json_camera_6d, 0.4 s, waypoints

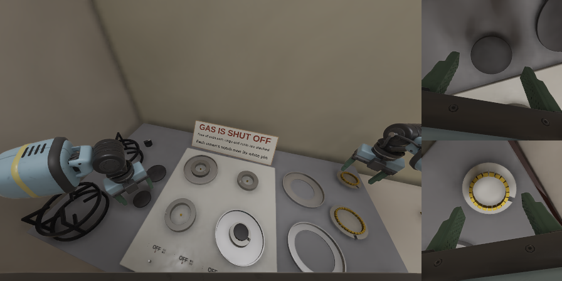R 586 134 573, -1 72 69, 74 47 -48, 79. L -265 191 523, 1 72 69, 76 -45 46, 85. Base. Head 0 44. Camera 553, 0 -73 -69
{"right": {"position": [0.586, 0.134, 0.573], "rotation": [0.673, -0.507, 0.539, 0.740, 0.468, -0.484], "gripper": 0.079}, "left": {"position": [-0.265, 0.191, 0.523], "rotation": [-0.645, -0.524, 0.556, 0.764, -0.452, 0.461], "gripper": 0.085}, "base": [0.000, 0.000, 0.000], "head": [0.001, 0.760]}

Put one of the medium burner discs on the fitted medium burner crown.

{"right": {"position": [0.588, 0.155, 0.602], "rotation": [0.666, -0.516, 0.539, 0.746, 0.458, -0.484], "gripper": 0.079}, "left": {"position": [-0.265, 0.191, 0.523], "rotation": [-0.645, -0.524, 0.556, 0.764, -0.452, 0.461], "gripper": 0.085}, "base": [0.000, 0.000, 0.000], "head": [0.001, 0.759]}
